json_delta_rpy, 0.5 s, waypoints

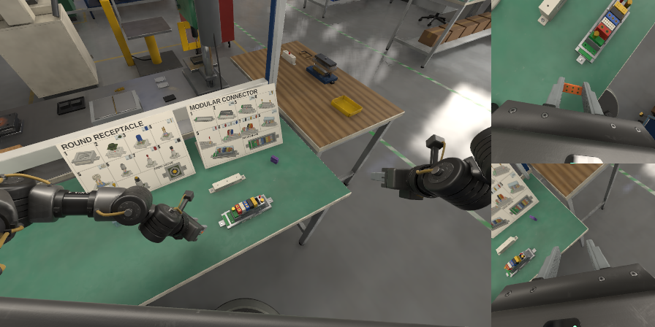R 481 -360 341, 62 0 -79, -1 -100 0, 50. L 407 179 120, 36 -25 -90, -56 -83 0, 33. Base. Head 3 52. Camera 125 4 829, 62 3 -79, 5 -100 0

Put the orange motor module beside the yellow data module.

{"right": {"position": {"x": 0.1, "y": -0.1, "z": -0.3}}, "left": {"position": {"x": 116.2, "y": -167.8, "z": -0.5}, "rotation": {"roll": -0.2, "pitch": -0.1, "yaw": -21.6}, "grip": 0.00}}
